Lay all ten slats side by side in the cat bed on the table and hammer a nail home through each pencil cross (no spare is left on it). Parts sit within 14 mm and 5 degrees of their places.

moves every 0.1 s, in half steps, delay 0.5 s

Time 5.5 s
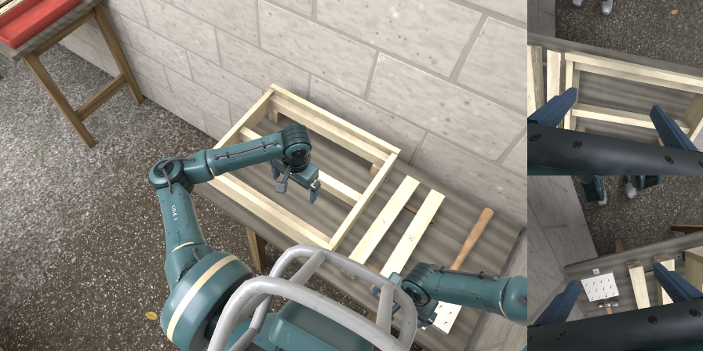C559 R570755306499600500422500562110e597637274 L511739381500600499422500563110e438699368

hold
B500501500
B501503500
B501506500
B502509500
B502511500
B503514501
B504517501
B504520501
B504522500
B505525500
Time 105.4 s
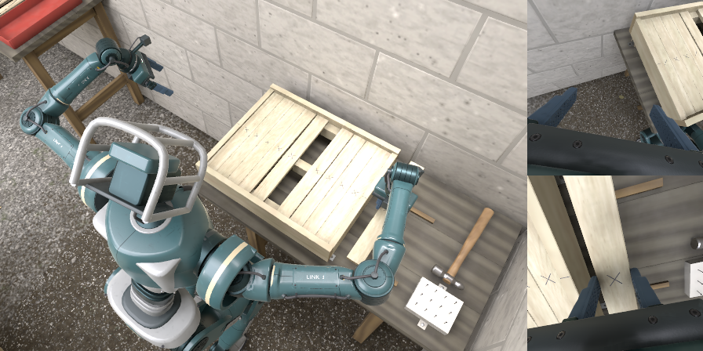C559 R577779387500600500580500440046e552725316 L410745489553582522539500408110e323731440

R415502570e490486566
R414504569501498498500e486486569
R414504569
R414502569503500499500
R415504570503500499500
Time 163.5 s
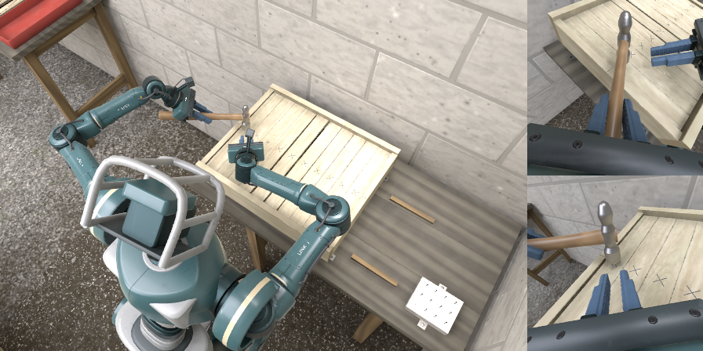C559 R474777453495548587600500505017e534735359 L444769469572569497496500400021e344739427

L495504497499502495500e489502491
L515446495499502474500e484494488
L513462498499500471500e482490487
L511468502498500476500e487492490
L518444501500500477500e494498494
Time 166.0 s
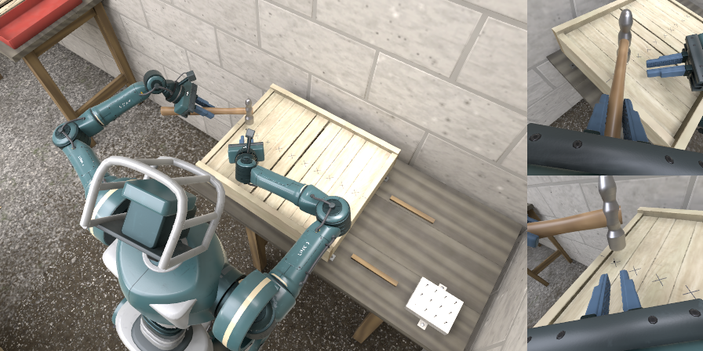C559 R474777453495548587600500505017e534734359 L442778470560580498497500400021e346739429

L496480500501500491500
hold
L500496500
hold
hold
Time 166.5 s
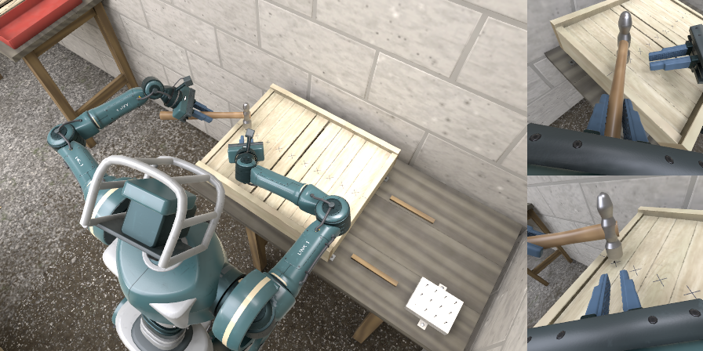C559 R474777453495548587600500505017e534734359 L444768469575566497497500400021e342738426

hold
L533418499499500483500
L551374496500500481500
L501520498502500524500
L431706502502500574500
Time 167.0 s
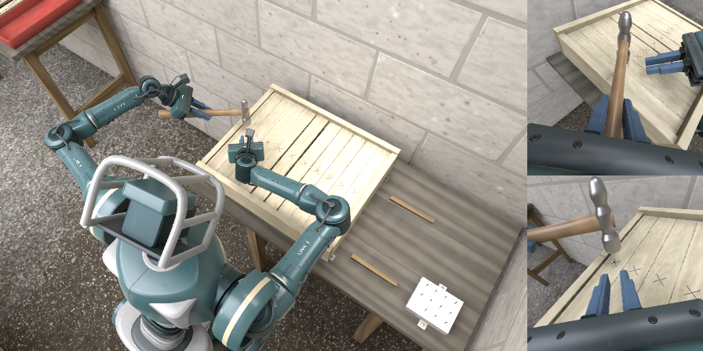C559 R474777453495548587600500505017e534734359 L444767469576565497497500400021e342737426

L438670502499500551500
L492510498500500496500
L515450495501500472500
L513462498499502471500
L510468499498502476500
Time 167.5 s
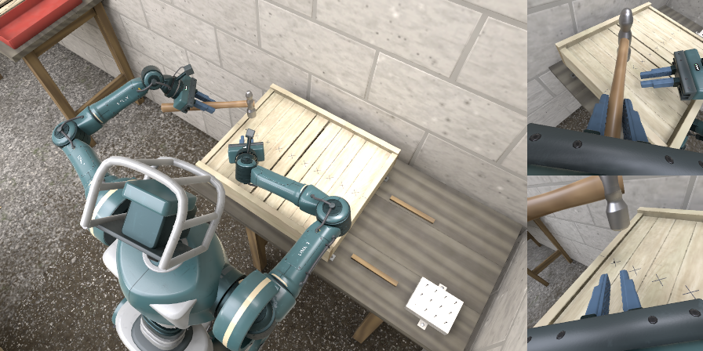C559 R474777453495548588600500505017e534734359 L443773469562579498497500400021e347739429

L517446499499500478500
L540384499501500472500
L549362500501500472500
L493526500501500522500e512494512
L428706503501498571500
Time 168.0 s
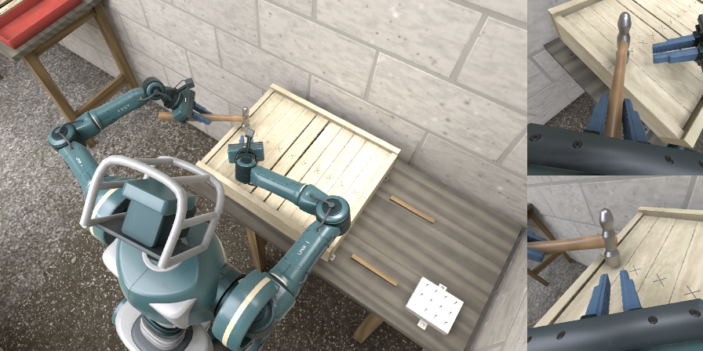C559 R474777453495548587600500505017e534734359 L443771469571570497496500400021e343739427

L438668502500500549500
L489514498499502497500
L514450497499502474500
L513462498499500471500
L510468499498500476500
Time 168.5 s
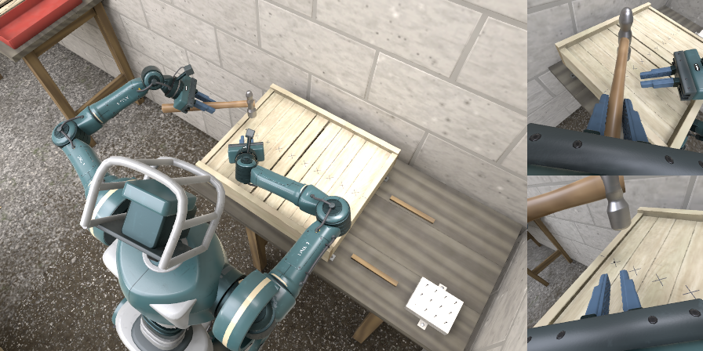C559 R474777453495548588600500505017e534735359 L443773469563578498497500400021e346738429

L517446499499500478500
L540384499502500471500
L549362500501500472500
L493526500501500522500
L431704502501498571500
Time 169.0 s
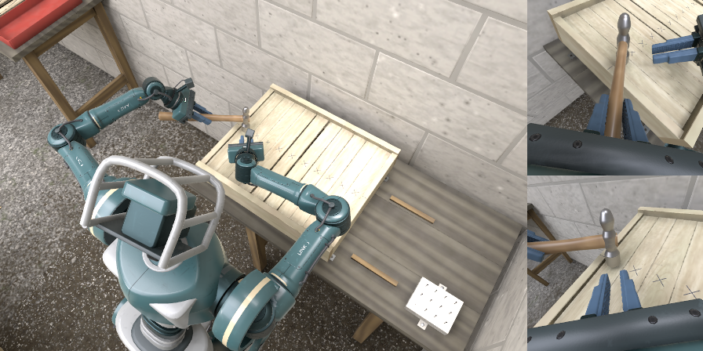C559 R474777453495548587600500505017e534734359 L443771469572569497497500400021e343738427

L438666502500500549500
L489510498499502497500
L512452496499500474500
L513464498499500471500
L512470500498500476500
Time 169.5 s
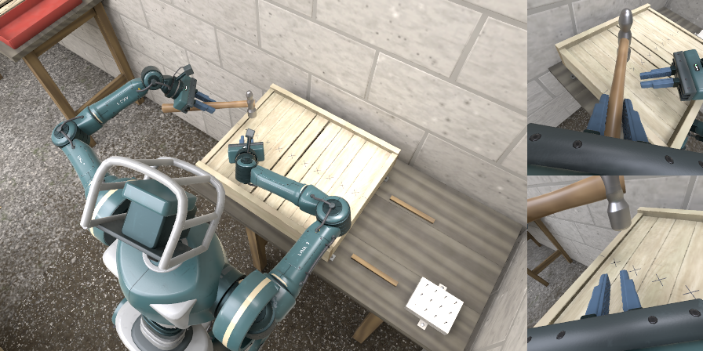C559 R474777453495548588600500505017e534734359 L443773469563577498497500400021e346739429

L518446501500500477500
L540382499502500471500
L549360497501500472500
L494524499501500522500e512494512
L428708503501500571500
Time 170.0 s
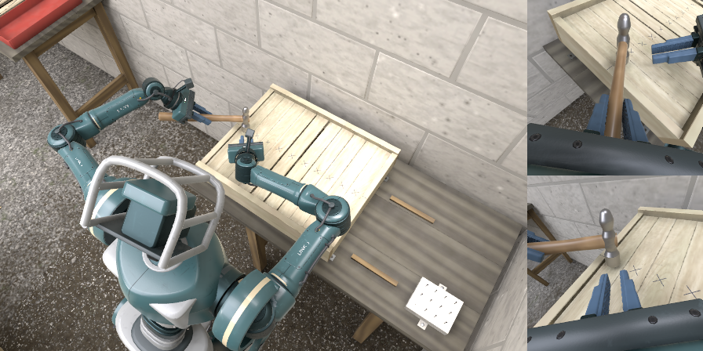C559 R474777453495548587600500505017e534734359 L444771469573569497497500400021e343738427

L434672504500500547500
L487520499499500490500
L514448497500500469500
L519448500501500472500
L512460514500500481500
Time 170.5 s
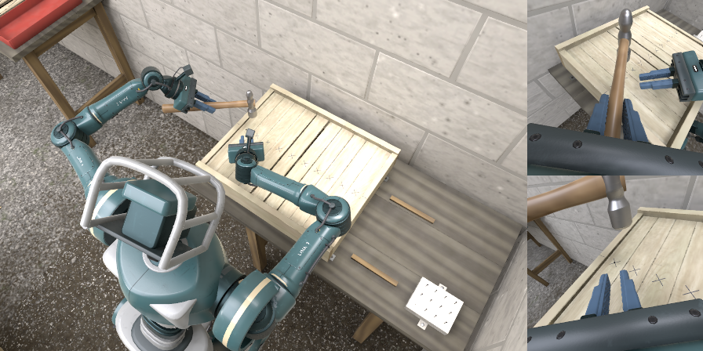C559 R474777453495548588600500505017e534734359 L443773469564577498497500400021e346738429

L502462532500500484500
L496478545
L499490548
L502496532
L501496510
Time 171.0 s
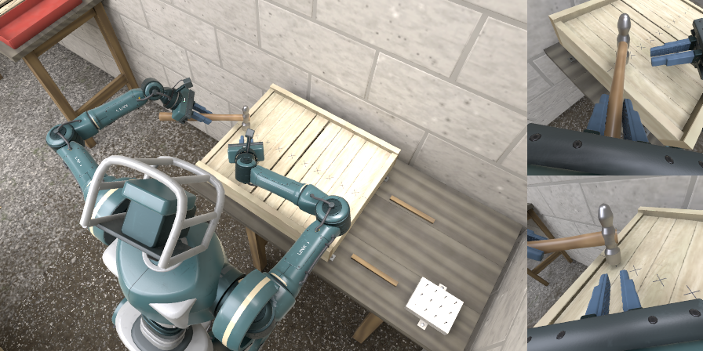C559 R474777453495548587600500505017e534734359 L444769470574567498497500400021e343738427

hold
L500496500
R505500496500502500500
R532498475500506500500e525492482
R561498453497512501500e547488461 L505496496
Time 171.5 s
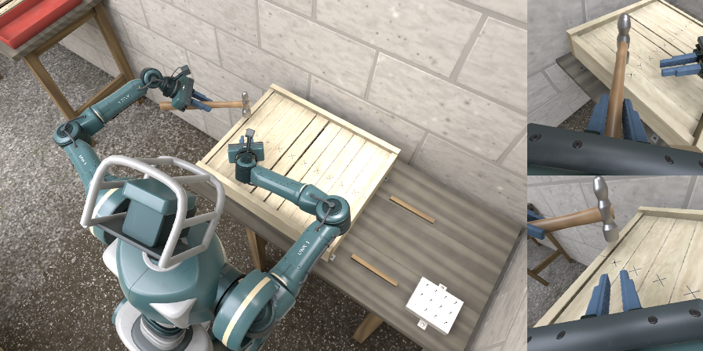C559 R474777453495548587600500505017e534734359 L444767479576565498496501400021e347739430

R581496437496514502500e558488444 L528498482499498497500e498498499
R585498433496516502500e562490437 L552500464499496497500e511504509
R589498430495518501500e556488431 L572498450499496497500
R586496431495518501500e555488426 L581496444499496497500
R588496429495516501500e548492421 L583498440499496497500
R589496430496516502500e545490415 L583500440500496496500
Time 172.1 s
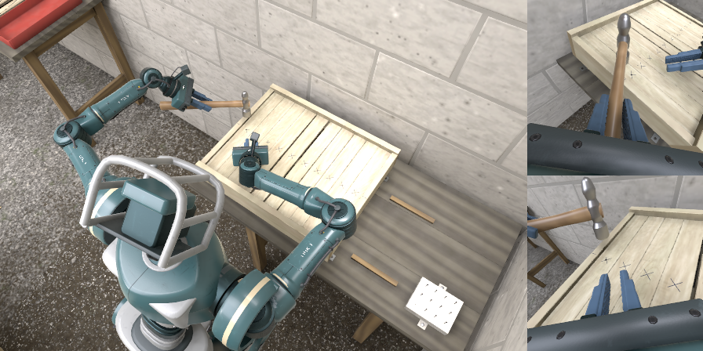C559 R482777446500549587600501500017e542733352 L444767479576565498497501400021e347739430

R588498432496516502500e540490412 L582500442500496496500
R586496431496516502500e531490411 L582498442499496497500
R588498429495518501500e529492406 L583500440499496497500
R588496429495518501500e521494403 L583500440499496497500e564512525
R586496431495516501500e514492401 L579498443500496496500
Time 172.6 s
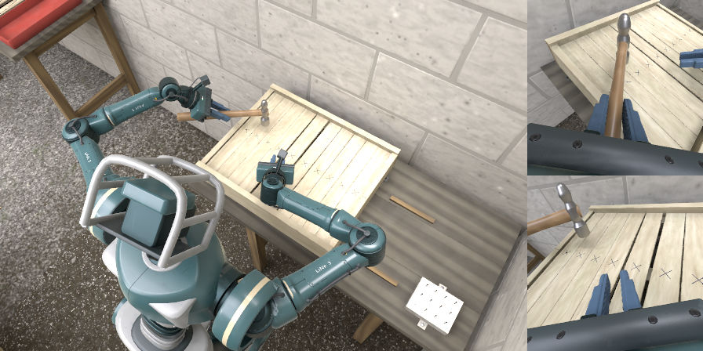C559 R505776427512553584599502485017e556730331 L464768465575566502502500400021e355741435

R586500431495516501500e508498397 L574510444499496497500
R586494431496518502500e501500398 L554518458507496497500
R588494429496518502500e495502396 L529530471514498497500
R588498429495516501500e488506401 L507544485517498499500
R585498430495516501500e482506407 L498538492517500499500
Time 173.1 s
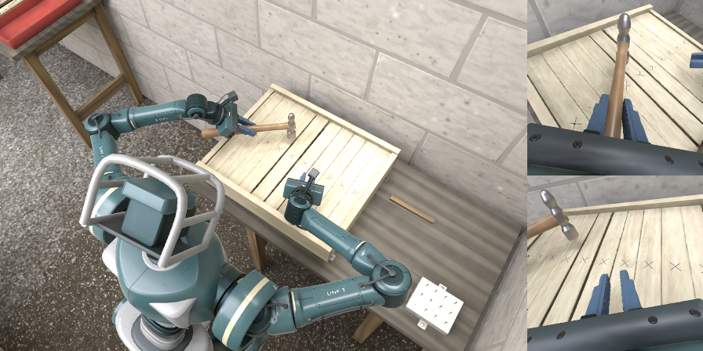C559 R528775409524556579595503470017e562728306 L486769450574567506507501400021e372744442

R584502427496518502500e476510413 L494534494510500499500
R583506424496518502500 L496528495504500500500
R579512424495518501500
R575520419495518501500 L501508498498502503510
R570528416496516502500 L500504500498502503508
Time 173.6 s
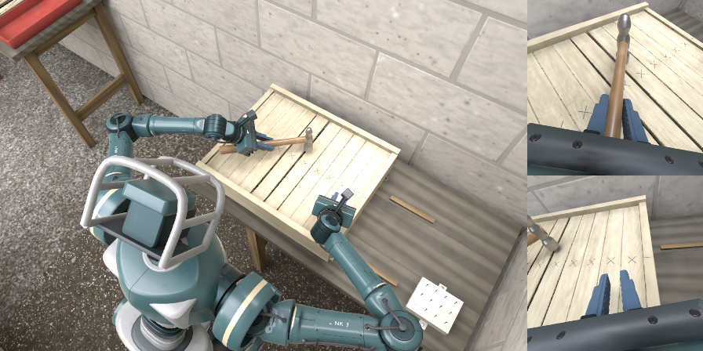C559 R551774390534560572590503456017e560729279 L495776441574565515511511401021e380748443

R566532414496516502500
R564534415495518501500
R561536415495518501500 L502502501
R559538414496516502500e456516452 L506506501
R558538412496516502500e457516455 L511512502
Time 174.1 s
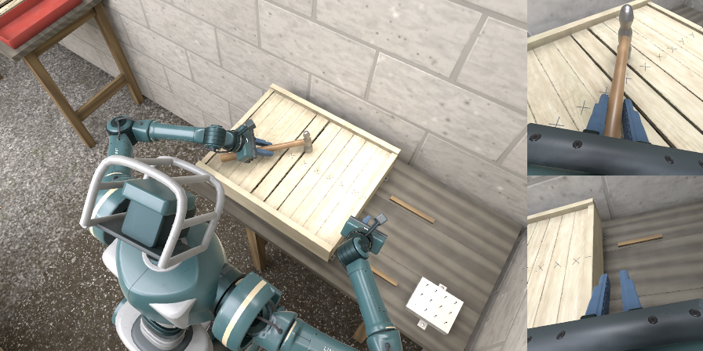C559 R572778369543564564581503442017e551734257 L495780441575564517511514402030e379750443

R559538414497518501500e464510464 L508510502
R559542414495518501500e470506472 L503504502500500500471
R551544423495514501500
R541546441497512501500
R524554465
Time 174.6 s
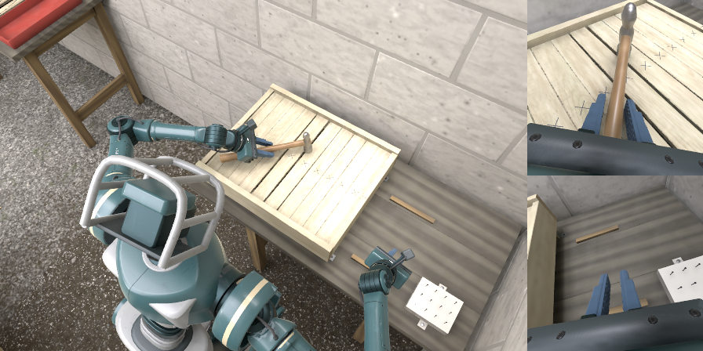C559 R588787346551567554572502430017e540738244 L495781441574565517510514402029e381750443

R509552485
R502534497
R500512500
hold
hold
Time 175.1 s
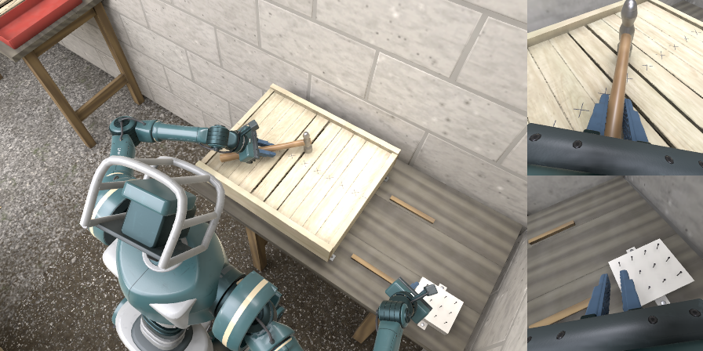C559 R601799327557569545562500421017e535738240 L496782441574565517511514402021e381751443

hold
hold
R502500501 L501500498
L501502498
hold
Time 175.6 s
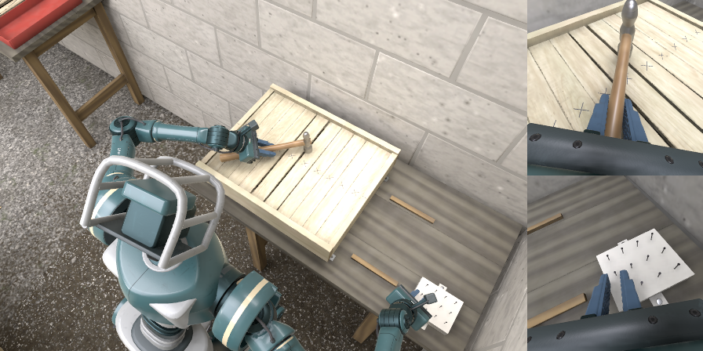C559 R601805326557569545562500421017e536739240 L496782441574565517511514402021e381751443

hold
R508512507497500501500
R512524512
R510524511499500502500
R505518503
R502510501
hold
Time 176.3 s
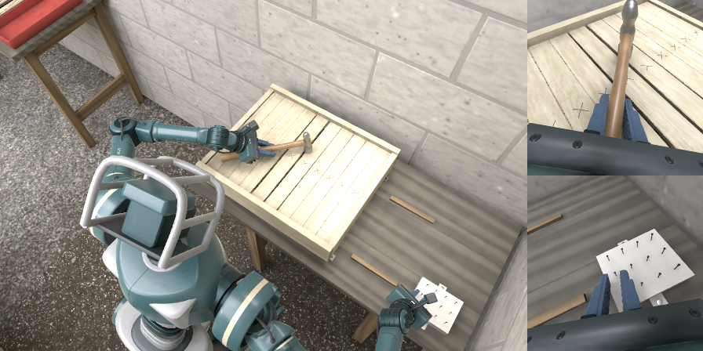C559 R602805326557569544562500421017e537738241 L496782441574564517511514402021e381751443

hold
R500500500500500500497
R500500500500500500496
hold
R500500500500500500497
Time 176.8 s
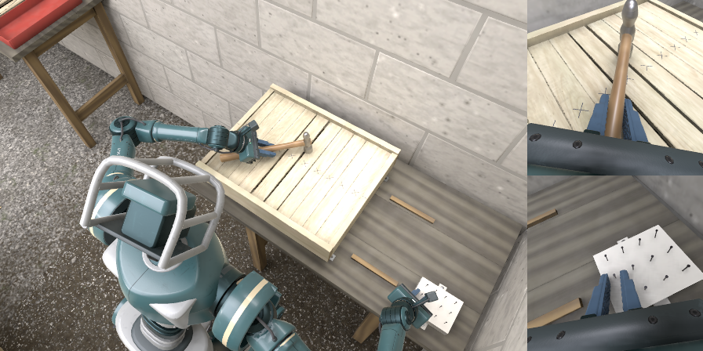C559 R604810327556570544562500421017e540738244 L496782441574564517511514402021e381751443

hold
R500500500500500500497
hold
hold
hold
hold
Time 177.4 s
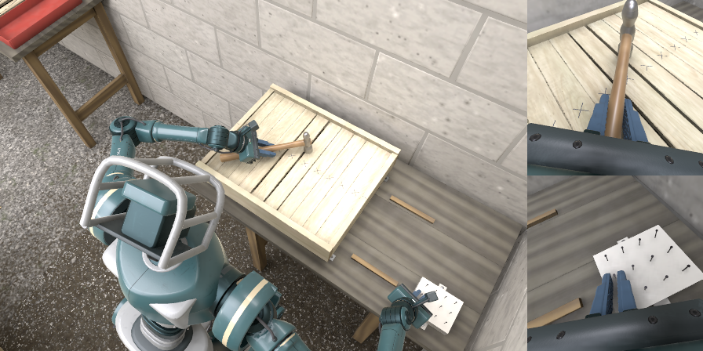C559 R604810327556570544562500421009e540738244 L496782441574564517511514402021e381751443

L500498500
L500482500
L500464500
L499452502
R500498500 L493450508
R500488500 L469458523498502496500
R498476499 L445468544496504500500
R497456501 L429478560493506503500
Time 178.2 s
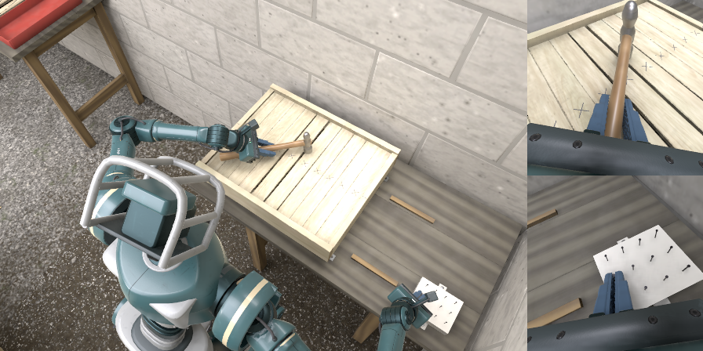C559 R604810327556570544562500421003e540738244 L496780441573566517510514401021e382749443

R494442506 L420484566492506505500
R477436530500494500500 L417486567493506503500
R459440557503488499500 L417486567493506503500
R445446574504484498500 L417486567491506504500e451480480
R441454581503484499500 L420486566491506504500e465486484
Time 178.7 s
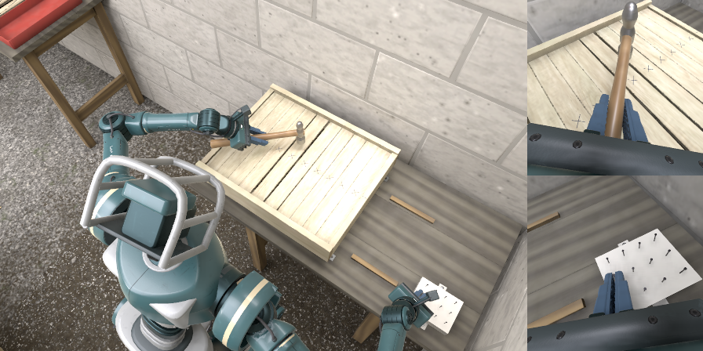C559 R604804327557570544562500421003e538738243 L486771449572568512506511401021e372744442

R438458582503484499500e530496532 L427486559493504503500e475494487
R437460584504484498500e534496537 L438490549496504502500e480494490
R438460582504484498500 L463492529497502501500
R438458582503482499500 L487494511
R438462582504482500500
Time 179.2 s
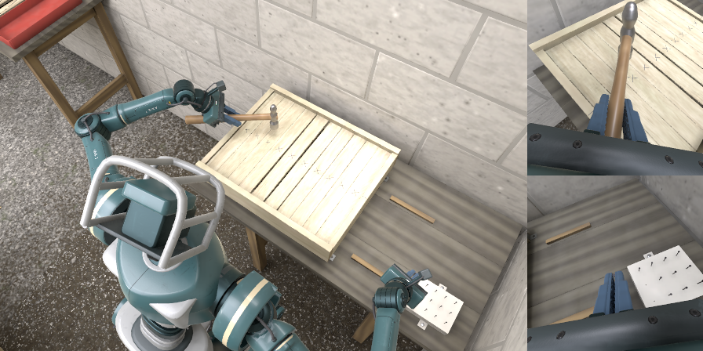C559 R593790342552569551569501428003e540737245 L465768467569573501499503400021e359740437

R434466582504484500500
R432472581503484499500 L501496498500500496500
R431476580504482498500e533474576
R428482580504482498500
R426488579504484500500
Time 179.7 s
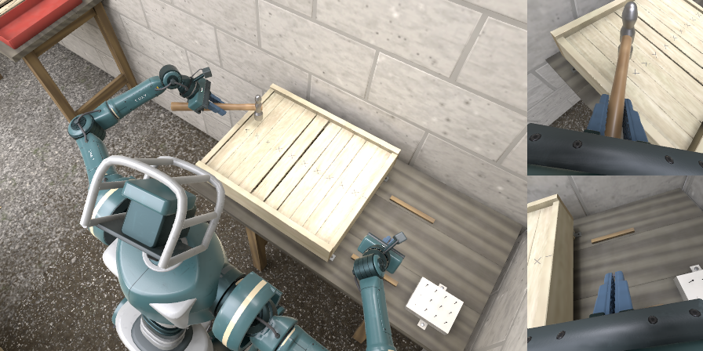C559 R577779364544566560579502439003e550734257 L456767474567574498497500400021e356739436

R422498579504484500500 L500498500
R422500579504482498500e518486598 L500498500500500496500
R422502574503482499500e511486593
R421502576503484499500e506488597 L500496500
R421502576503484499500e499498602
